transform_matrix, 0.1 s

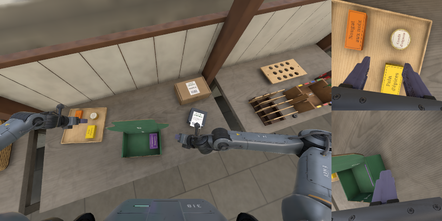R 312 -72 140, 27 49 -83, -11 -84 -54, 0. L 421 587 108, 26 1 -97, 5 -100 1, 65. Base. Head 0 69. Camera 216 0 841, 36 0 -93, 0 -100 0
right matrix: 0.956 -0.113 0.271 0.312 -0.239 -0.837 0.492 -0.072 0.171 -0.535 -0.827 0.140; gripper: 0.000
left matrix: 0.964 0.047 0.261 0.421 0.047 -0.999 0.006 0.587 0.261 0.007 -0.965 0.108; gripper: 0.065
base: 0.000 0.000 0.000
head: -0.001 1.200

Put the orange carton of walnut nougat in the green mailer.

right matrix: 0.956 -0.113 0.270 0.312 -0.238 -0.837 0.492 -0.072 0.170 -0.535 -0.828 0.140
left matrix: 0.964 0.051 0.262 0.453 0.049 -0.999 0.012 0.640 0.262 0.002 -0.965 0.103
